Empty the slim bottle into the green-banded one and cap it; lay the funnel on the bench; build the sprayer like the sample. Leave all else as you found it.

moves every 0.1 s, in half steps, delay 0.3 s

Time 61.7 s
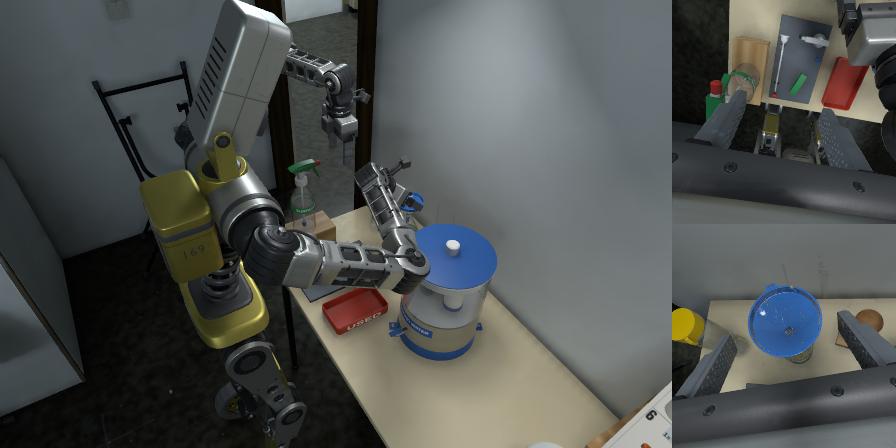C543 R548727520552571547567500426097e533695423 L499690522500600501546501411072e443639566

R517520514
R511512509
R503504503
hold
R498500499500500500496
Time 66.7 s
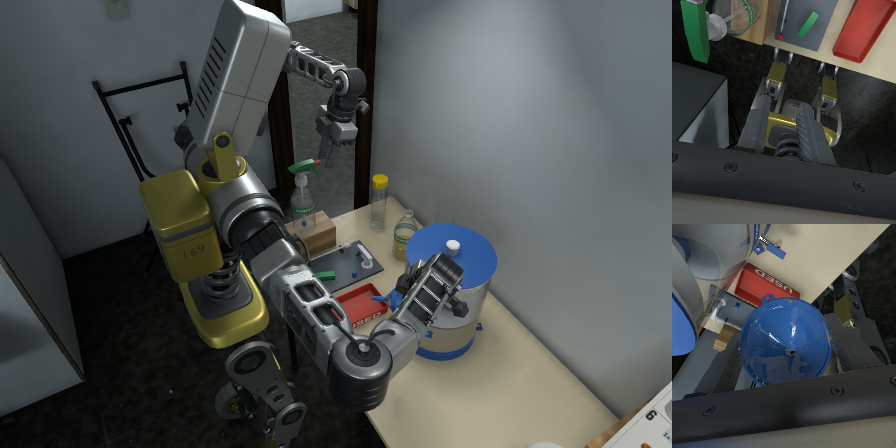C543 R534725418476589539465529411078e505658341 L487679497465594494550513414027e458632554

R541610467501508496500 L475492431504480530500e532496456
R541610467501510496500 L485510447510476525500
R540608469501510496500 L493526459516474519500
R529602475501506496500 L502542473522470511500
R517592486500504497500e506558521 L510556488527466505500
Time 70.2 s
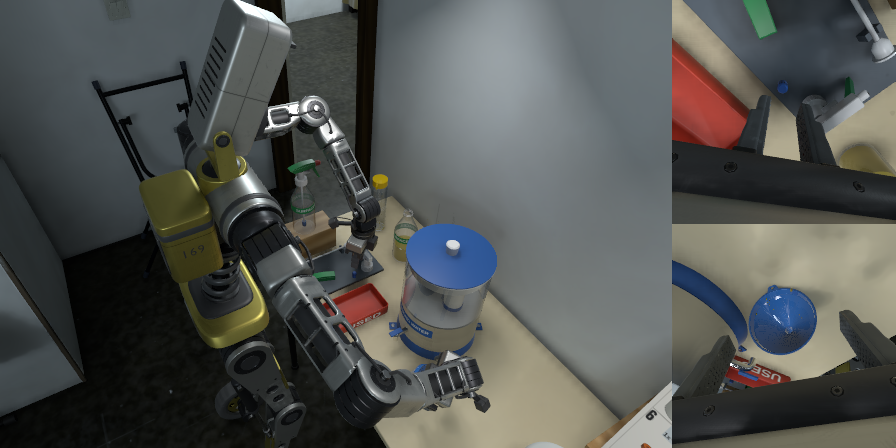C543 R552770400485589543457533416105e509680345 L511769498491599504543500590027e480666535

R508500494500502500500 L517500499500504500500 B493500514
R508498491500504500500 L521500497 B492500517
R509498487500506500500 L525500495500506500500 B491500519
R509500484500506500500 L529500494500506500500 B489500521
R507500482500508500500 L530500489500506500500 B489500521
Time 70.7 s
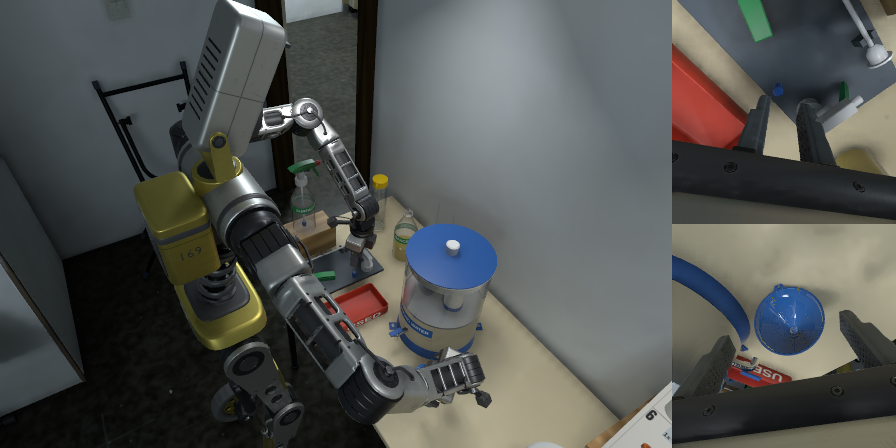C543 R553770403484589542459533415105e511681348 L510770500491599504541500591027e474668534

R507500480501508498500 L530500489500508500500 B489499522
R507500477501508498500 L533500489500508500500 B489499523
R507500474500508500500 L535500487500508500500 B489500523
R505500475500508500500 L535500487501508498500 B489500521
R504500477500508500500 L532500488500508500500 B490500520
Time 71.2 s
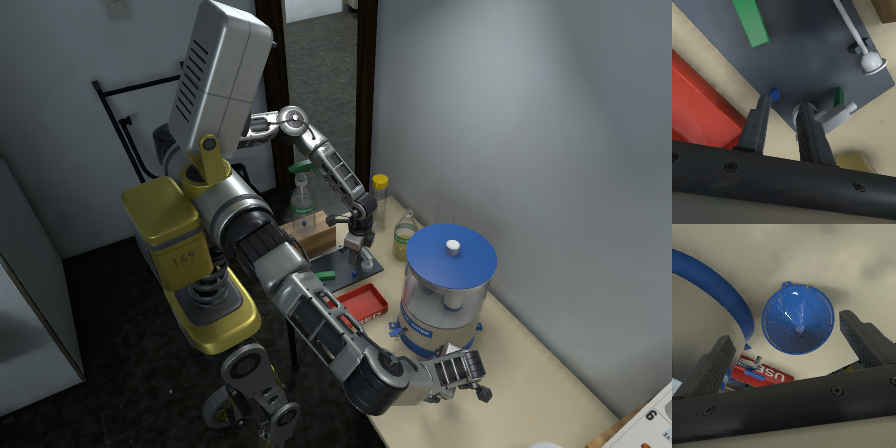C543 R554770405484589543460534415105e513678350 L509770501490599504540500592027e465672528

R502502473498508499500 L530500486500508500500 B491500518
R502500473500508500500 L527500487500508500500 B492500516
R501500477500508500500 L525500487500508500500 B493500514
R501500477500506500500 L522500487501506498500 B495500511
R499500480500504500500 L519502487501506498500 B496500508
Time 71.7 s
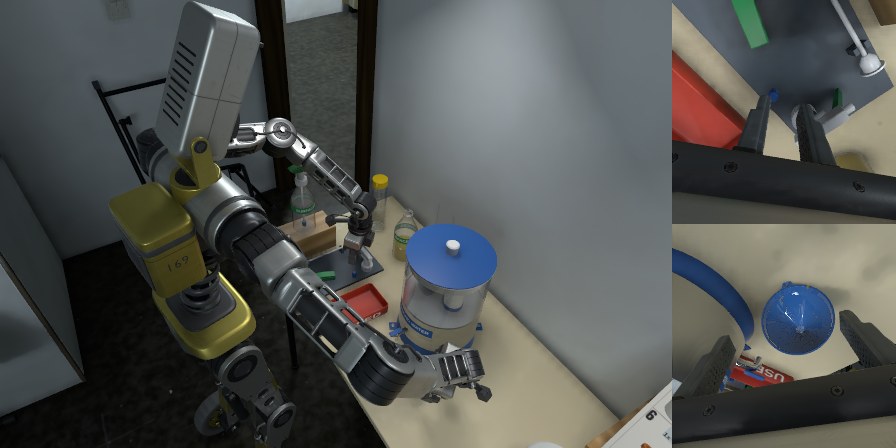C543 R553770404484589543460534415105e515674352 L509770501490599504540500592027e458676520

R500500482500504500500 L515500489 B498500505
R497500485 L509500489500504500500
R496500486500502500500 L505500491
R498500490500502500500 L504500493
R498500493499502502500 L503500497
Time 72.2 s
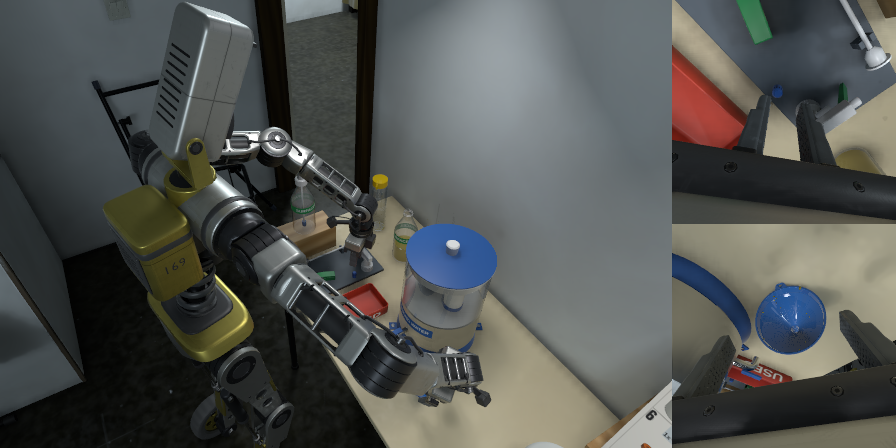C543 R552770402485589543458534416105e515671353 L511769499491599505542500591027e456679515

hold
R500500500500500500500 L500500500500502500500
R499500502
hold
hold
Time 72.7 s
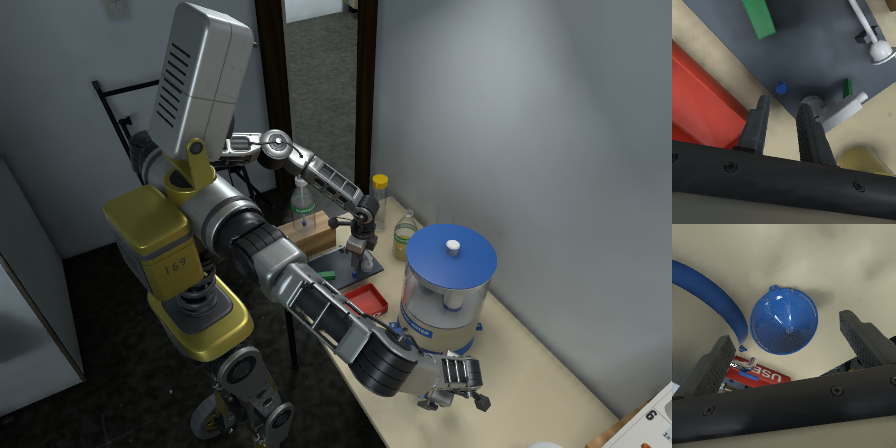C543 R552770400485589543457533416105e515670353 L511770498491599505543500590027e457679514

L497518500
L496534499e492536493
L494542498e492546491
L494540500e489542491
L496536499e491536489
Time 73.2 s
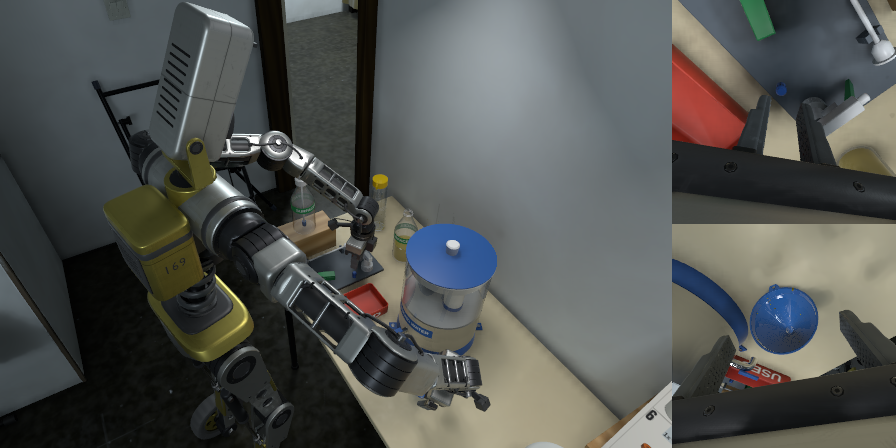C543 R552770400485589543457533416105e515670353 L511774498491599505543500590027e456683513

L497530500e492530488
L499528502e495526485
L499526502e495522485
L497516500e497514492
hold
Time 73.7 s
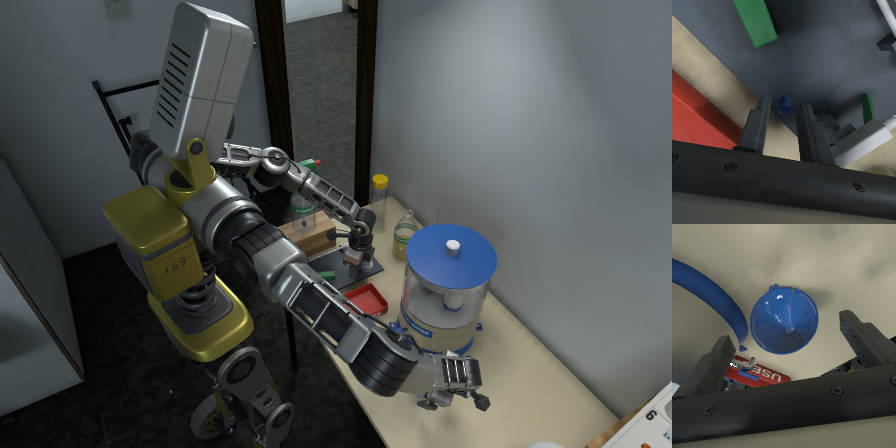C543 R552770400485589543457533416105e515670353 L510782498491599505543500590027e454692510

hold
hold
L500500500500500500480
hold
hold
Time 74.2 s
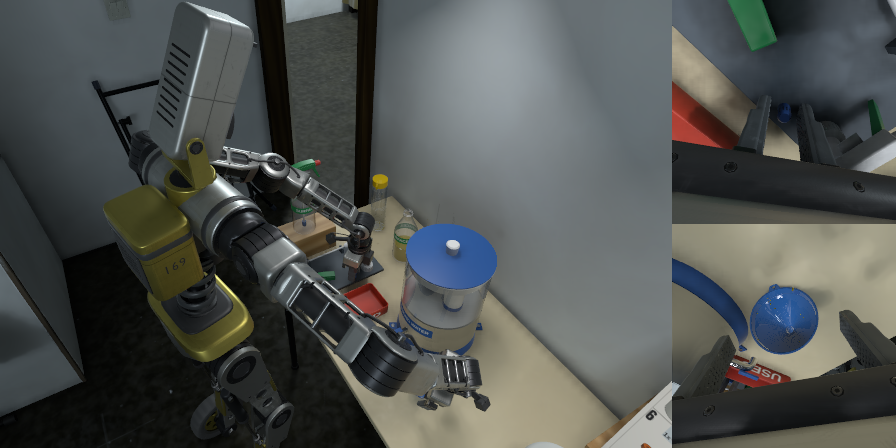C543 R552770400485589543457533416105e515670353 L509784498491599505543500590027e453694509

hold
hold
hold
R486484501493496499460 L502476501
R466468503484488497460 L502450501
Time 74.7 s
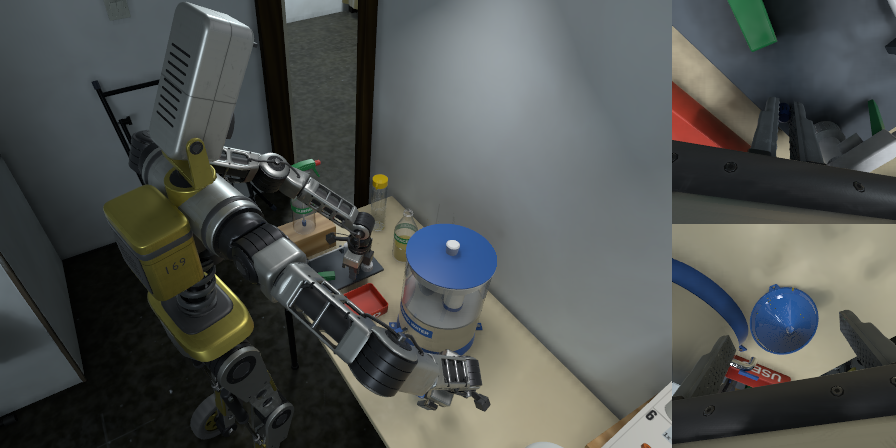C543 R552770400485589543457533416105e515670353 L509784498491599505543500590012e453694509

R435456502470476498460 L500432500
R407454504457466500467 L498428499
R396452511453462502500 L500426500
R399454519456462505500 L499426502
R414462532465464504500 L499426502500498500500
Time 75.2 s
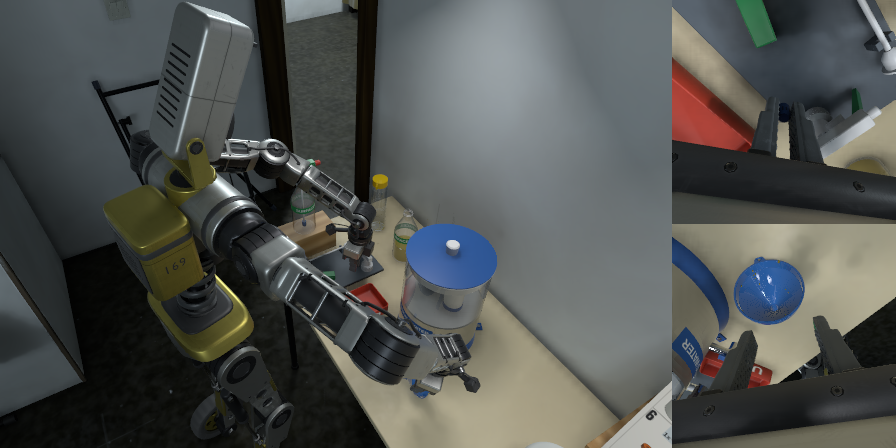C543 R539761401481596521472515405033e515657353 L509771498491599505543499590012e454684517

R429472549473468503500 L498422506497494500500
R448482569485474503500 L493410515493488496500
R464492588495478503500 L488396524490482494500
R477500607503482500500 L485386529488478495500
R485508619508484499500 L485382529488476495500
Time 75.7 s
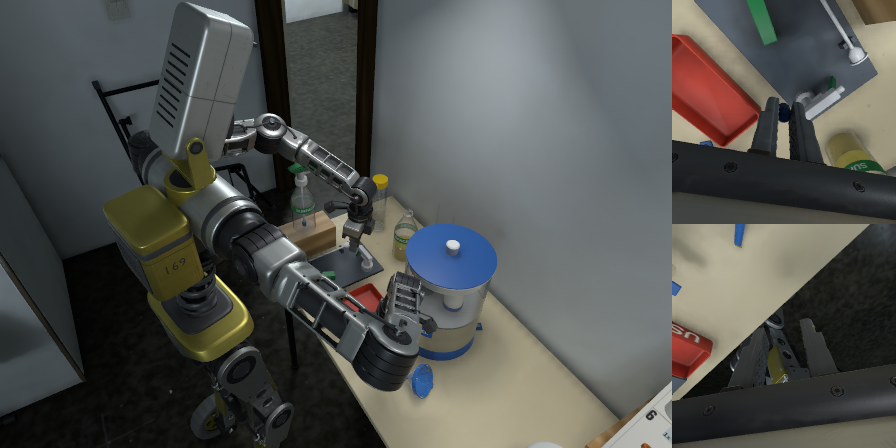C543 R517752412478596486503486401033e516675354 L509750499493600502539501592012e451670527

R491512624513486498500 L485382529488476495500
R492512625513486498500e511572604 L485382529487476497500
R491512627514486496500e519542604 L485382529487476497500
R491512627515486497500e516530604 L485382529487476497500
R492512625515486497500e504528603 L485384529485474495500
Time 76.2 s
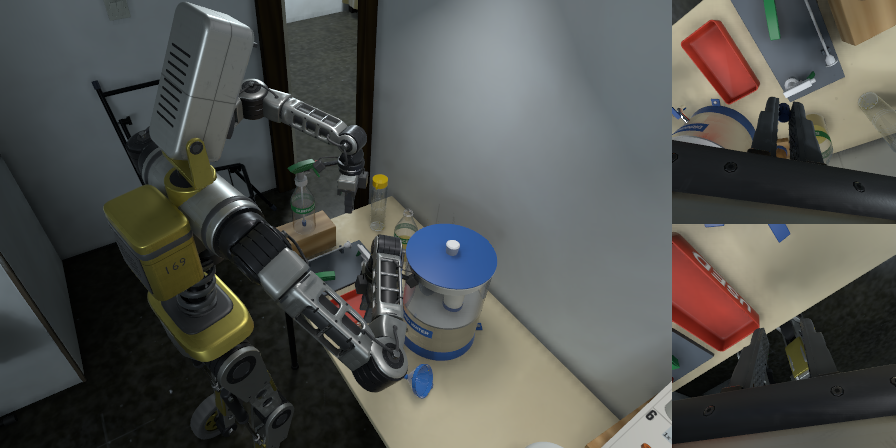C543 R514754444481598490517493402033e517706378 L505718507499600490518510598012e440654541

R492512625514486496500e495524604 L487388528483470496500
R492512625514486493500 L488396524480462493500
R492512625515486495500 L492406519478456489500
R492510625515486495500 L493416515474450488500
R494510627515486495500 L495424512469446487500e441482523
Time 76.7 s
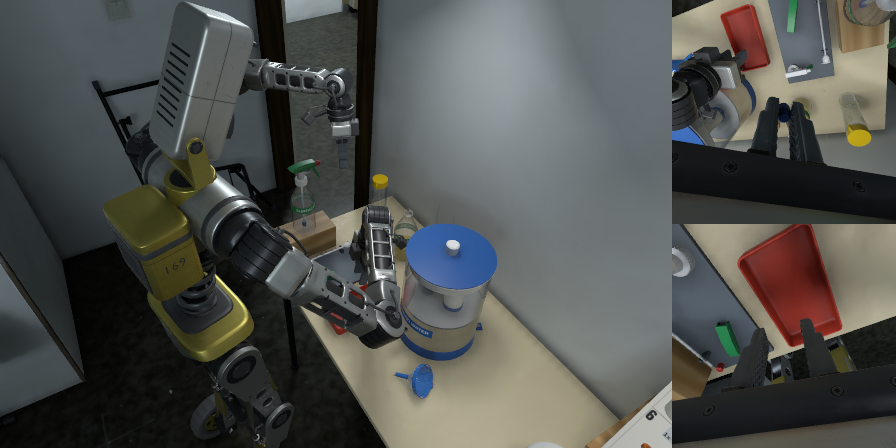C543 R512757478485599500530504405033e518713407 L501687515509597476492524597012e427642548

R494512627514486493500 L497430510464442487500
R494514624514488493500 L498432509459442486500
R493518615512488495500 L498442509461450490500
R493524600512490495500 L499456507468464494500
R495538564508494497500 L500476503481480497500
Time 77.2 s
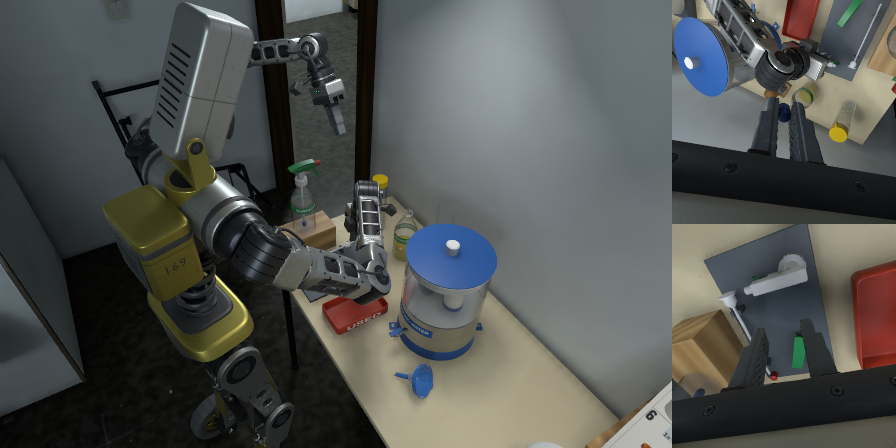C543 R510760512490599510543513411033e512711435 L500666518536584460452554570012e411639554

R496548529
R499536507
hold
R501504498
hold
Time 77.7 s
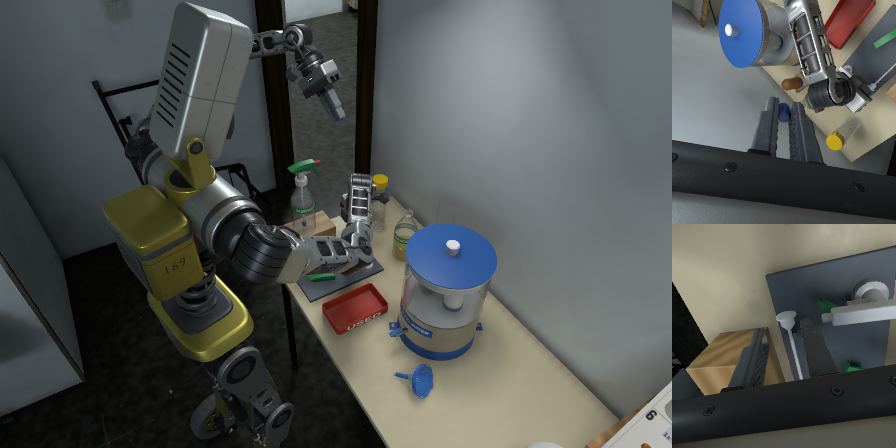C543 R509768527492599514548517414033e505708448 L499660519546576455443565551012e406640556

R501504498
R499518502
R497534503
R493540505
R493540505
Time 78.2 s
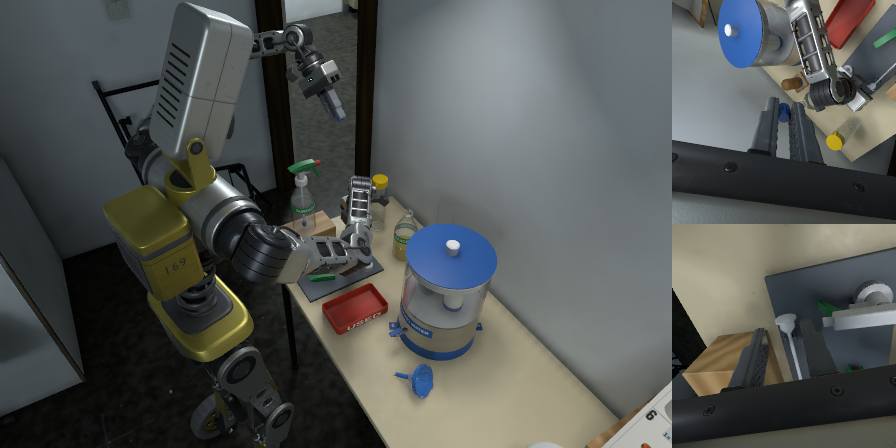C543 R509770527492599515548517414033e504709448 L499660519546576455443564551012e406640556

R496534505
R499530504
R499528504
R498524506
R500514503
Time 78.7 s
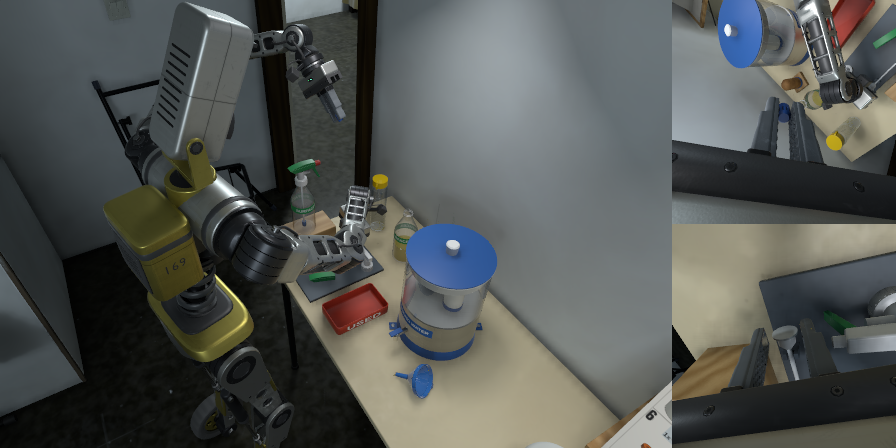C543 R508780528492599515548517414033e500709451 L499661519546576455443564551012e406640556

R499504502
hold
hold
R501500498500500500497
hold
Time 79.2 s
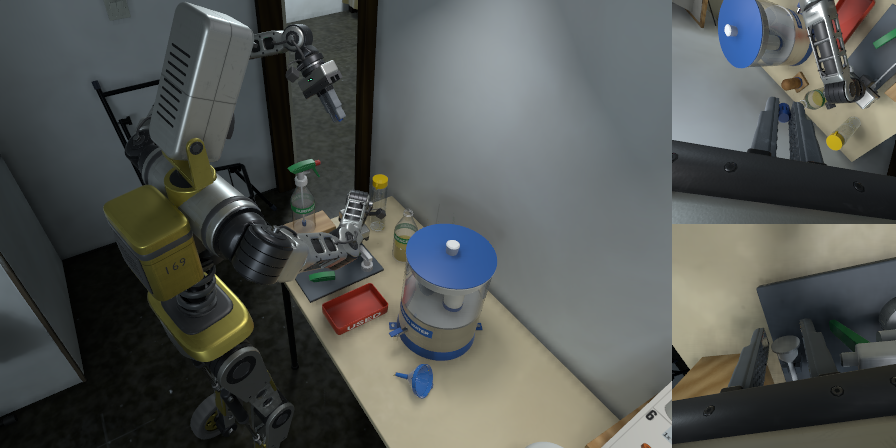C543 R507784529492599515548517414033e497709453 L499661519546576455443564551012e406640556

hold
R499500502500500500497
hold
R500500500500500500497
hold
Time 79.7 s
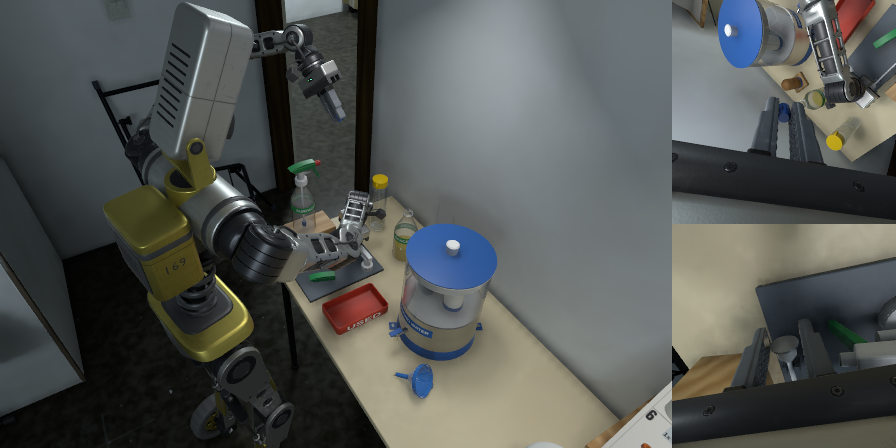C543 R507784529492599515548517414027e497709453 L499661519546576455443564551012e406640556

R500500500500500500497
R500500500500500500497
R500500500500500500497
R500500500500500500497
hold
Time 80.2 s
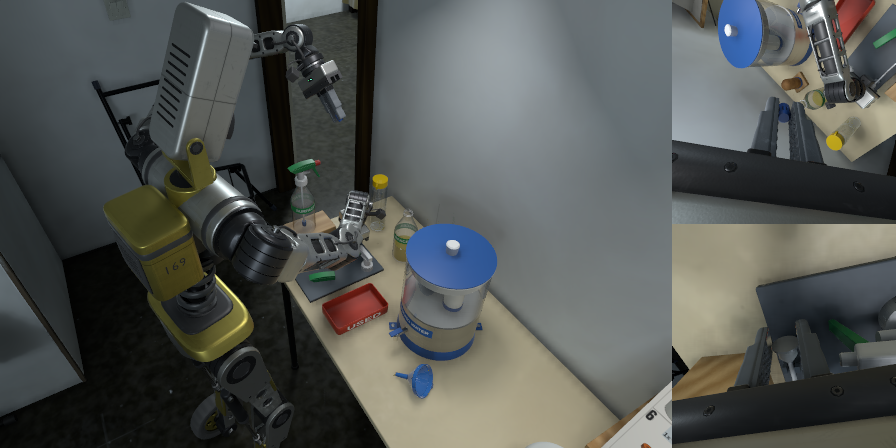C543 R507784529492599515548517414025e497709453 L499661519546576455443564551012e406640556

R500500500500500500497
hold
hold
R500476500
R501450498
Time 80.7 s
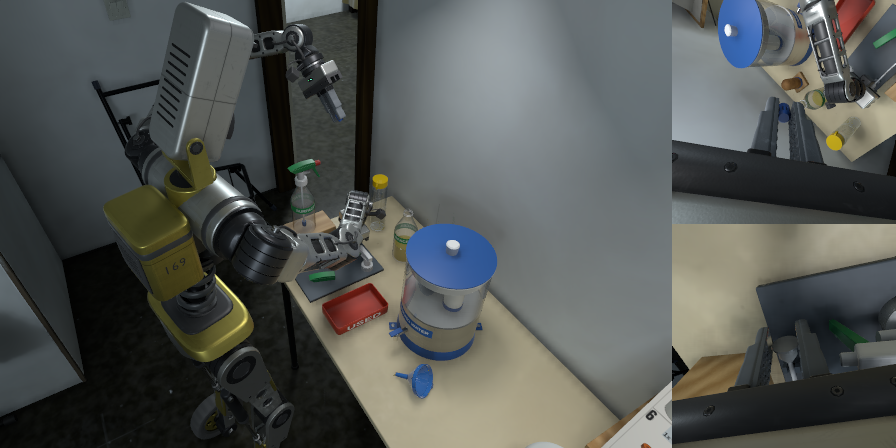C543 R507784529492599515548517414025e497709453 L499661519546576455443564551012e406640556

R504434498502502501500
R511428494500508503500
R526418482502518507500
R540408471504530511500
R550404464504536514500
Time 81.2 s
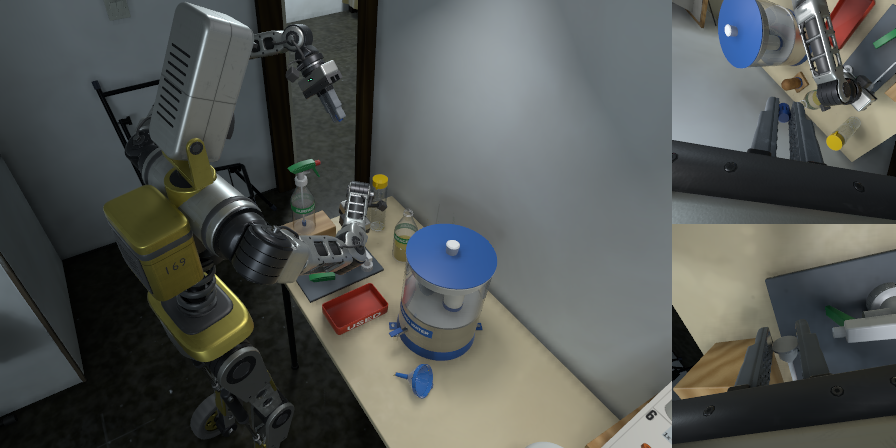C543 R509768528491598516544518412025e503709449 L499661519546576455443565551012e406640556

R553400463505540515500e546486455
R551400462507542516500
R548402459509544521500
R540410460512546523500
R531418464518546526500
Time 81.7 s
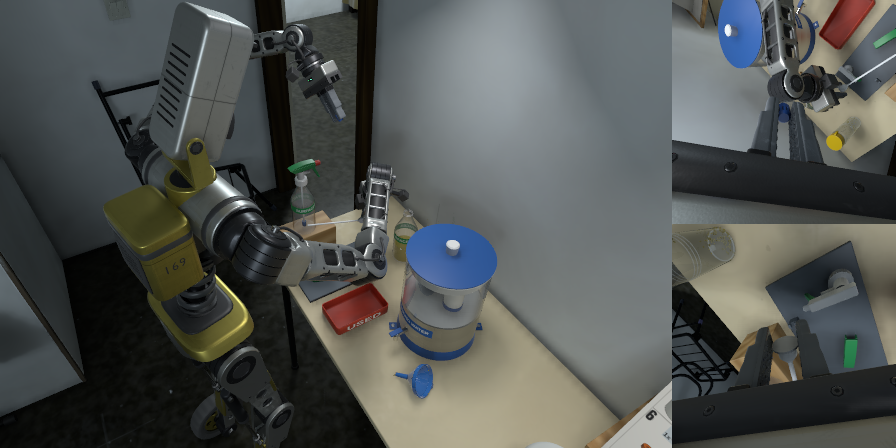C543 R521744519486596525512526404025e515707436 L499660519546576455443565551012e406640556

R522426466523548528500
R513430466528550532500
R506432466530550539500
R502434467532550543500
R500436466533548547500
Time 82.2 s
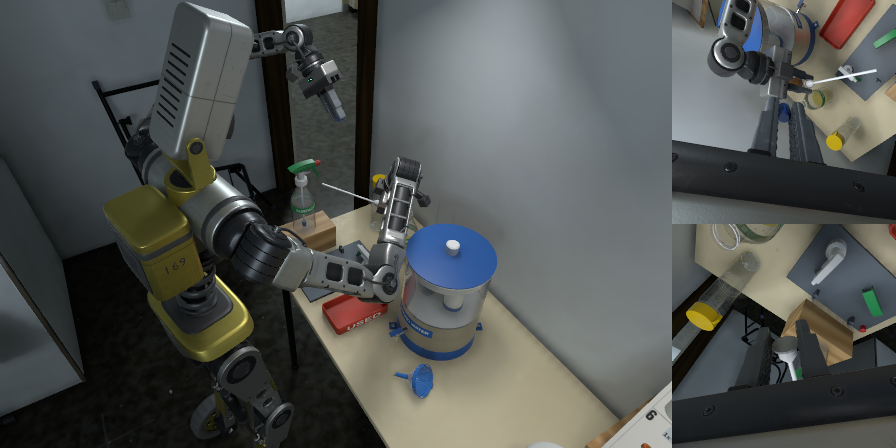C543 R529720508479582553457541420025e518711422 L499661519546576455443565551012e406640556

R498438469532542549500
R489444485523526535500
R482454503511512518500
R485474508
R495490503
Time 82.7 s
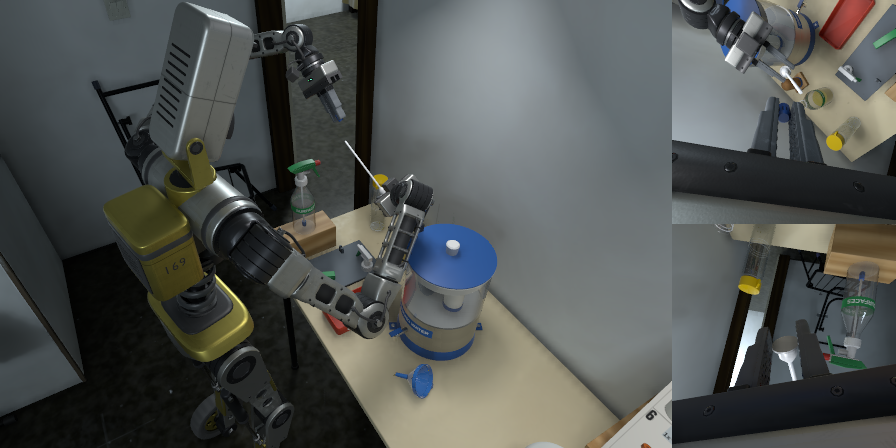C543 R527704501476556579419534452025e511720412 L499660519546576455443564551012e406640556

hold
hold
L508510491502500501500
L516520485
L516520485
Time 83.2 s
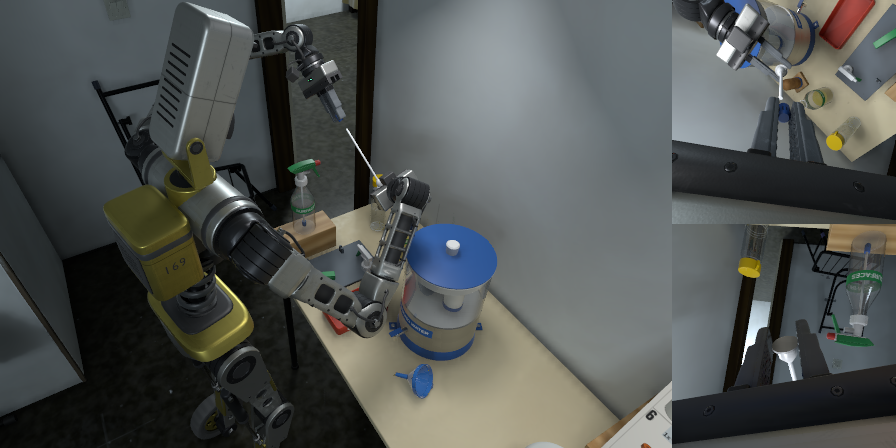C543 R526701502476556580419533453025e511720413 L500661519546576455443564551012e406640556

L511516491
L508512494500500500500
L508512494
L505508497
L503504500
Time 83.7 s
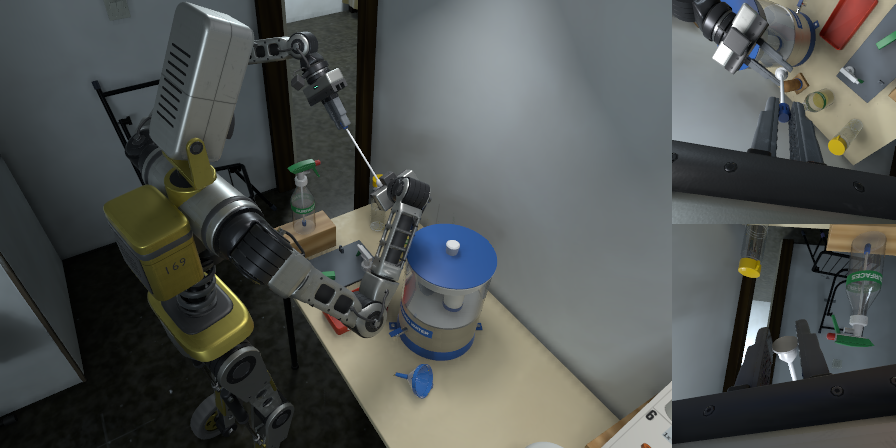C543 R526701502476556580419534453025e511720413 L503665516546577455443564552012e409640556

hold
hold
hold
R497496503502500501497
R493492505500500500497
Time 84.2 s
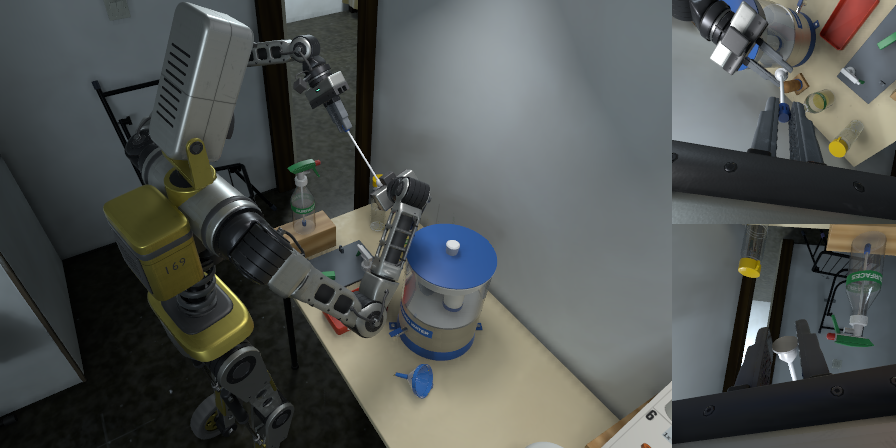C543 R526702502476556580419534453025e511720413 L503666515545577455443564552012e410641555

R492488506500500500497
R489486506500500500497
R488484508502500501497
R488482508503498500500
hold
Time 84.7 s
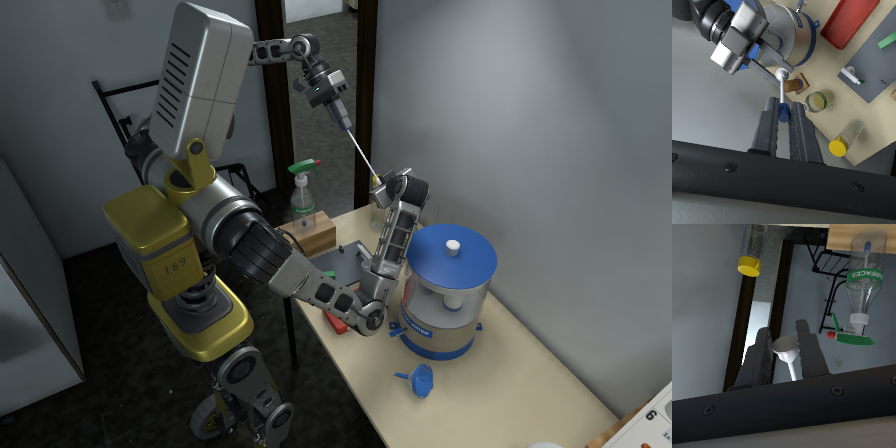C543 R525700503477556579418533453025e511719414 L503665516546577455443564552012e410641556

R492486506
hold
hold
R497496500
R503504497
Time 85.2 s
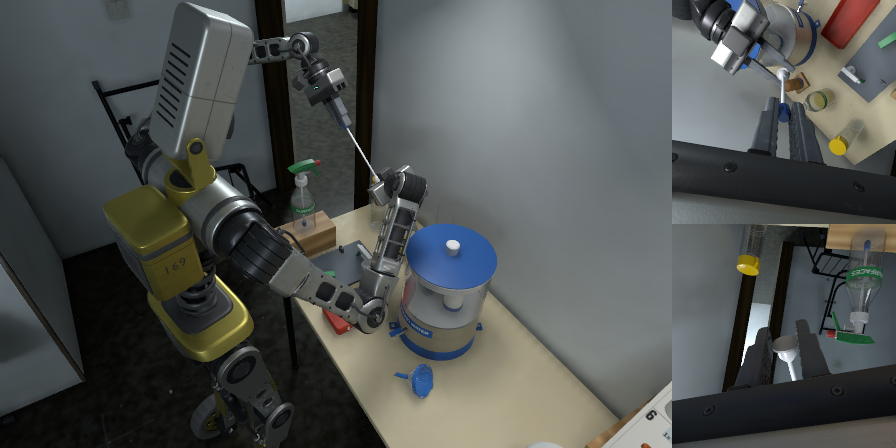C543 R525700503477557579418533453025e512719415 L503664516546577455443564552012e409640556

R508510494
R510514495502500501497
R507512495
hold
hold
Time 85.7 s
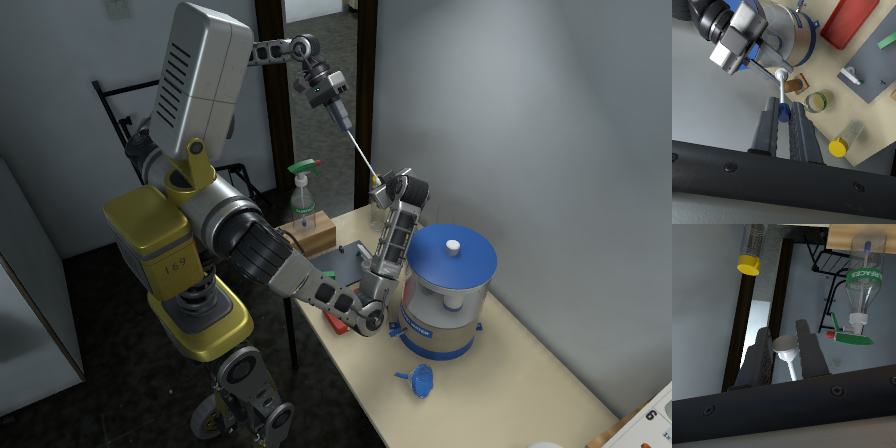C543 R526701502476555580419534452025e511720413 L504666515545577455443564552012e410641555

R504504498498502499497
R504504498498502499497
hold
R503506497499500502497
R503506497499500502497
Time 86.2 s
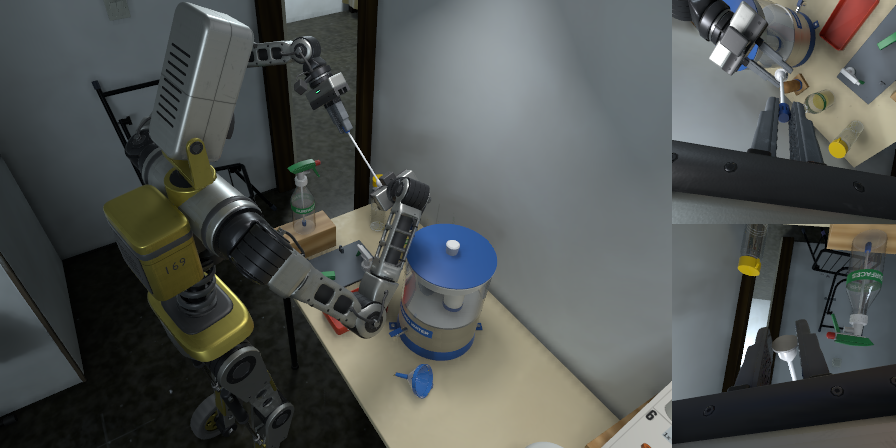C543 R526701502476555580419534453025e511720413 L504667515545577455443564552012e410641555

hold
R504504498497502500497 L500500500
R504504498497502500497
hold
hold
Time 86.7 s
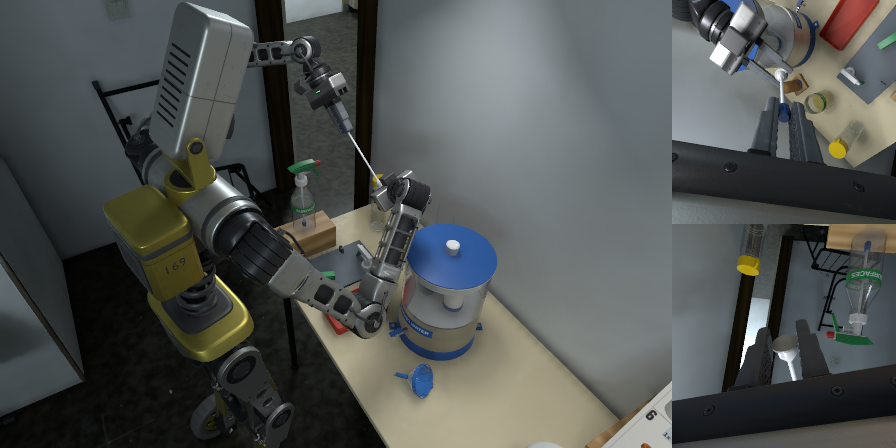C543 R526702502476555580419533453025e511720413 L504667515545577455443564552012e410641555

L500500500
hold
hold
hold
L500500500
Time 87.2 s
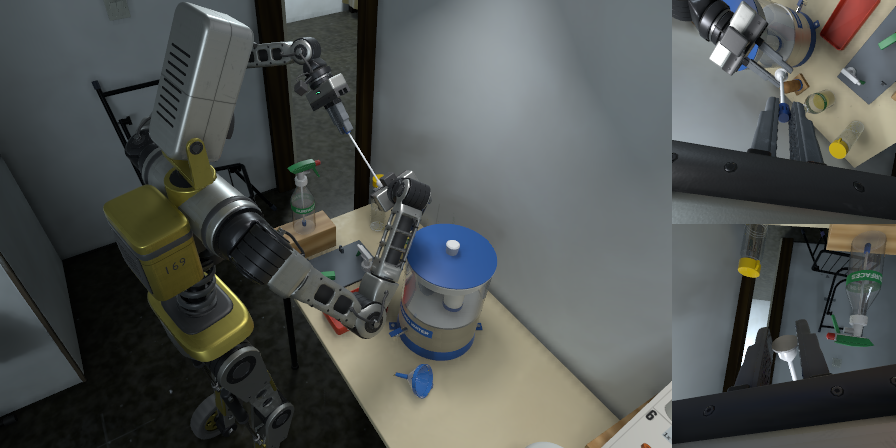C543 R526702502476555580419533453025e511720413 L504667515546577455443564552012e411641555

hold
hold
hold
hold
L500500500500500500520
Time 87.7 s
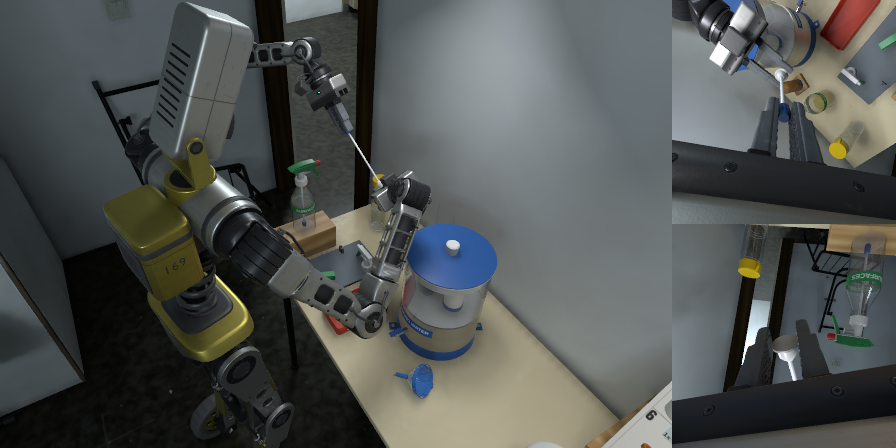C543 R526702502476555580418533453025e511720413 L504667515545577455443564552012e411641555

R500500500500500500500
hold
hold
R500500500500500500497
R500500500500500500497
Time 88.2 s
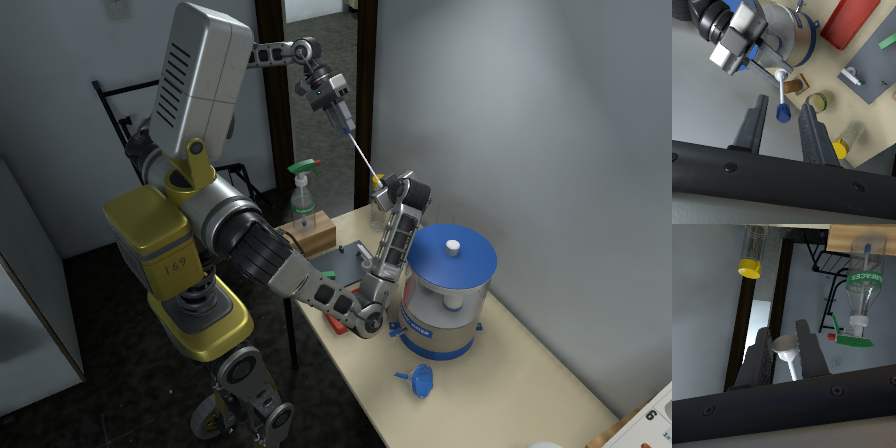C543 R527702502476555580418533453025e511720413 L504667515545577455443564552032e411641555

R500500500500500500497 L493490505
R500500500500500500497 L481470516
R500500500500500500497 L475454523
R499500502500500500497 L474454525
R505498504499498492497 L480466520
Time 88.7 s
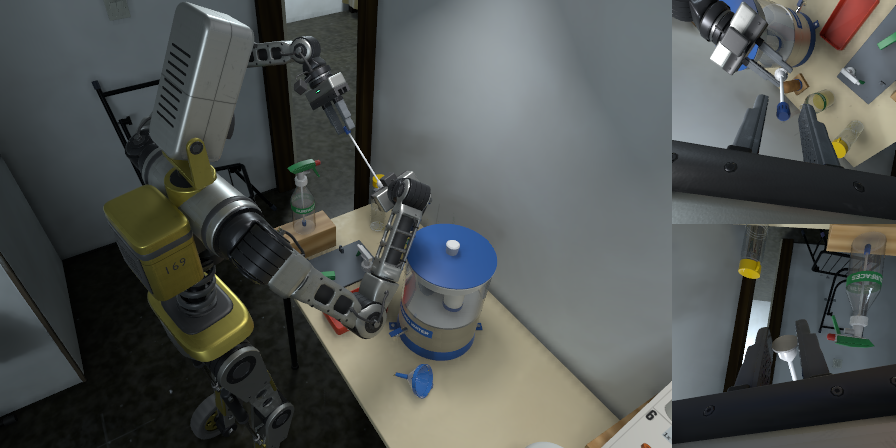C543 R527702502476555580418533453025e511720413 L502664516546577455443564552032e409640556

R514496512499496473497 L491484511
R523492520497494455497
R532490527494490439500
R538488533490488428500
R538488533487486426500
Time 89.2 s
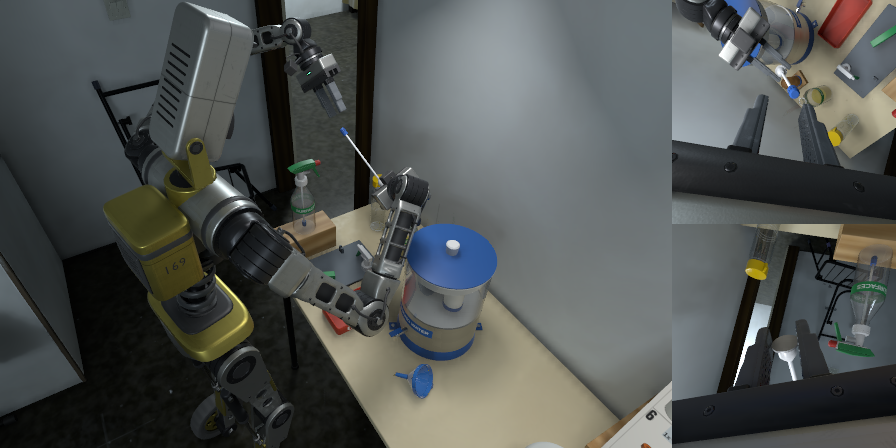C543 R529701504485560579427547450025e514717414 L498657520546577455443564552032e406638556

R536486531484484426500
R538486530485484429500
R536486528486484430500
R530484526488484429500
R529482525489486427500
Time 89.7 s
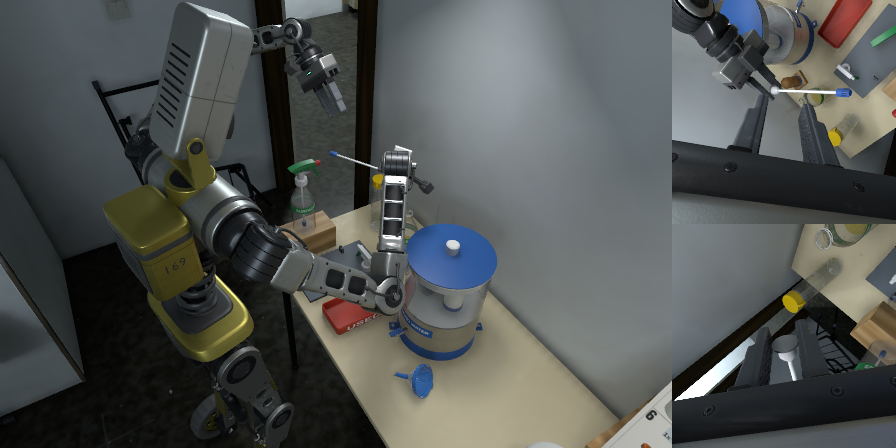C543 R539698513519568570478573435025e522707419 L498657520545577455443564552032e406638556

R526482522490488428500
R524482521492490427500
R521482518491494424500
R518482516490498426500e504492498
R517480514487504426500e503492505
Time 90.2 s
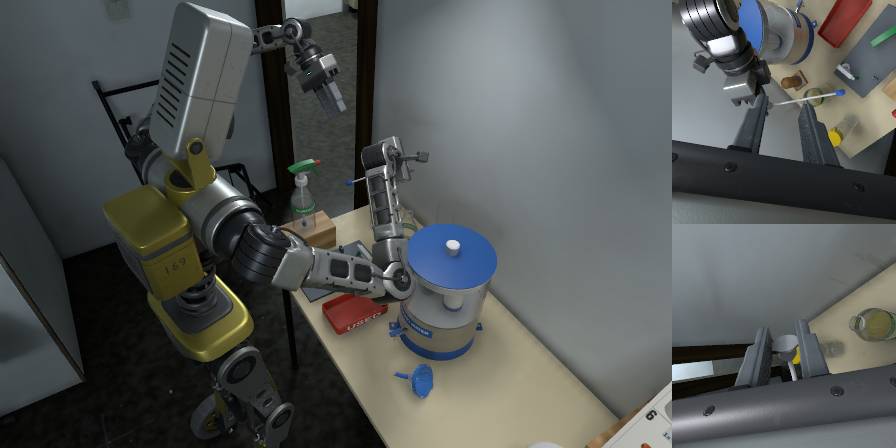C543 R547693519552551568534560428025e525701420 L498657520545577455443564552032e406638556

R518478513486510427500
R516480512483514428500
R513488509484516439500
R508506507487514460500
R503516503494508479500
